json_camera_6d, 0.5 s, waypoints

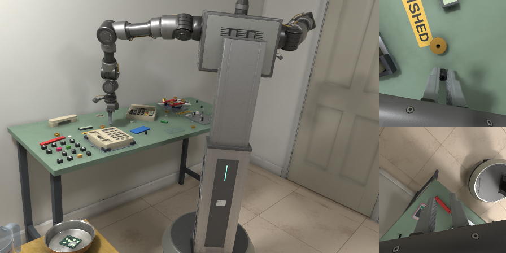R 504 -339 2141, -11 93 35, 18 36 -91, 23. L -460 -28 1835, -10 93 35, -29 -36 89, 12. Base. Camera 692, 10 -93 -35
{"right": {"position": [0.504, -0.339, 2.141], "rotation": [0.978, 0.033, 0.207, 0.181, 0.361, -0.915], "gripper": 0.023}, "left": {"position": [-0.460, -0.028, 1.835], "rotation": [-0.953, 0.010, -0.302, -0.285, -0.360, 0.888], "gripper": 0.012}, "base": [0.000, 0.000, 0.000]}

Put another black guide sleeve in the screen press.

{"right": {"position": [0.504, -0.339, 2.140], "rotation": [0.978, 0.034, 0.207, 0.181, 0.361, -0.915], "gripper": 0.023}, "left": {"position": [-0.348, -0.098, 1.875], "rotation": [-0.916, 0.048, -0.398, -0.387, -0.363, 0.848], "gripper": 0.007}, "base": [0.000, 0.000, 0.000]}
